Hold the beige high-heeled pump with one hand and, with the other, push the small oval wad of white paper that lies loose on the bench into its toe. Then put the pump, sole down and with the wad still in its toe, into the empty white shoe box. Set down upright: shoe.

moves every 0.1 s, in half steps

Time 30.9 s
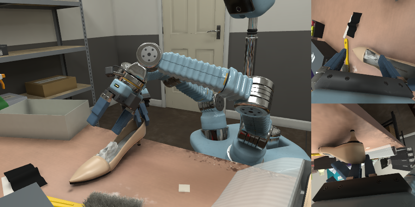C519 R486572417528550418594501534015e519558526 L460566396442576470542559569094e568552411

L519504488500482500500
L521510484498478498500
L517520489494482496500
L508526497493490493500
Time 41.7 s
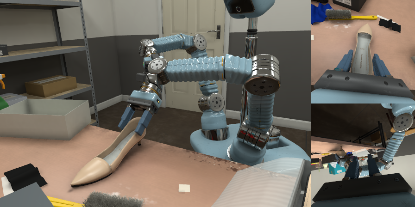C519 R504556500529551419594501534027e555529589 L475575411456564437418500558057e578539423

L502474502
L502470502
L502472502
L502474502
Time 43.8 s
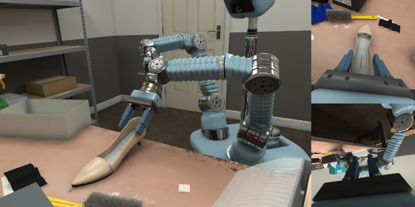C519 R504556500529551419594501534027e555529589 L475576411455564438418500558057e578539423

hold
L502498500
hold
hold
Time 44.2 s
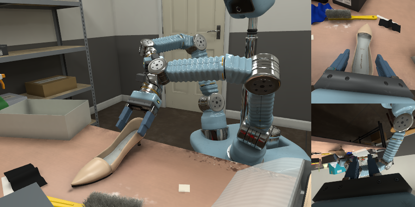C519 R504556500529551419594501534027e555529589 L475576411455564437418500558076e578539423

L504492504
L507484509e500502498
L513470515
L516460519
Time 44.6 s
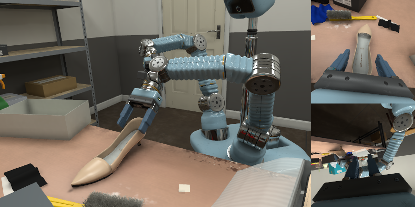C519 R504556500529551419594501534027e555529589 L476573412455564438418500558076e579539423

L518454526500504500500
L516456525500510498500
L514468523500520498500
L510480523502530498460
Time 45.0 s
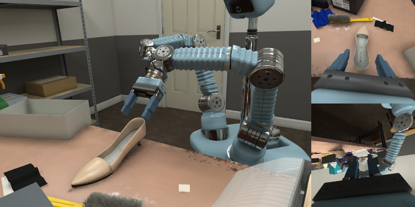C519 R504556500529551419594501534027e555529589 L479565417451565441423500564076e584535428

L510490523502536498460
L508498527502538496460e565452610
L508498527502538496469e552458621
L506492523502536498500
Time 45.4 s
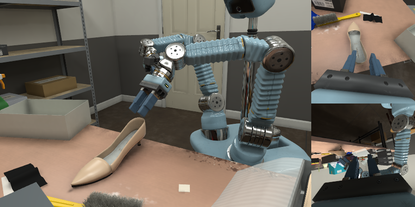C519 R504556500529551419594501534027e555529589 L481565422440567456442501582032e596526447

L507490515502528500500
L505496508502518500500
L504496504
L504498502500504500500
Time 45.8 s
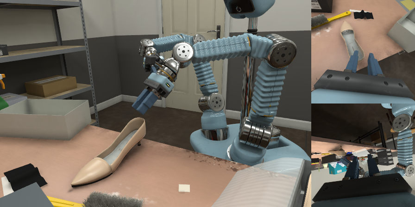C519 R504556500529551419594501534027e555529589 L481564425434567466455500589030e600526451

hold
hold
L498502500
L492508497500498500500
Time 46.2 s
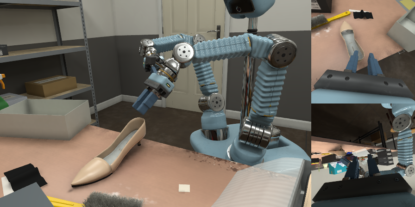C519 R504556500529551419594501534027e555529589 L481565425434567467455500589030e600526451

L486516495
L480522494500496500500
L480526494
L483526493
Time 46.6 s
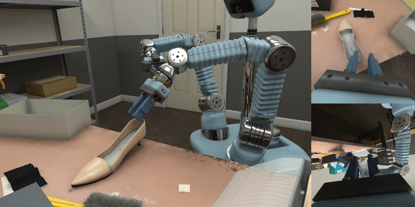C519 R504556500529551419594501534027e555529589 L477570423435567465453501588030e596527444

L486524495
L490520495
L494516498
L496514498502500500470
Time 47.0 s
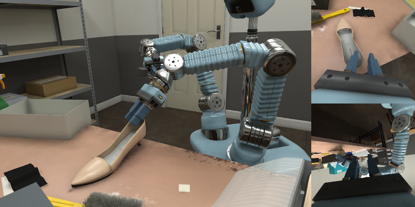C519 R504556500529551419594501534027e555529589 L475573422434567465453501588030e593529437

L498512498
hold
L502506500
hold
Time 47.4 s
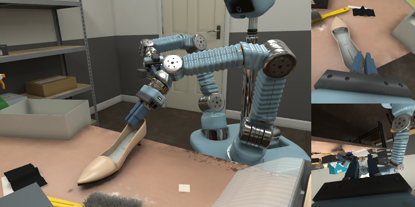C519 R504556500529551419594501534027e555529589 L474574422434567465453500588013e593530436

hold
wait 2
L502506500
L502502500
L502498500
